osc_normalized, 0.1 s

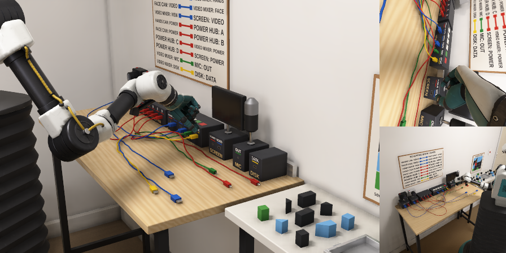R 495 -442 111, 26 -58 -77, 90 43 -2, 13, tips 16 27 124, 15 66 125, 6 44 74, -10 41 66, -22 39 60. Base. Camera -800 -1184 600, 82 48 -31, 50 -87 -3

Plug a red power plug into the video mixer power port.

[-0.083, -0.157, -0.010, -0.024, 0.002, -0.075, 0.73, 0.000, 0.000, 0.000, 0.000, 0.000, 0.000, 0.000, 0.000, 0.000, 0.000, 0.000, 0.000, 0.000, 0.000, 0.000, 0.000, 0.000, 0.000]
